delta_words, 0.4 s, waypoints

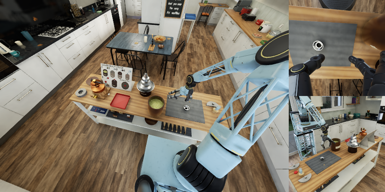R 378 807 563, -5 100 1, -97 -5 23, 74, tips 0 -50 176, 30 125 157, 0 48 178, -30 124 157. Base. Camera 994, 0 80 60, 100 0 0

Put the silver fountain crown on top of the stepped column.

R right 96 down 93 near 21 tipaway 0 open 1t500500500i500500500r500499501 B500500500
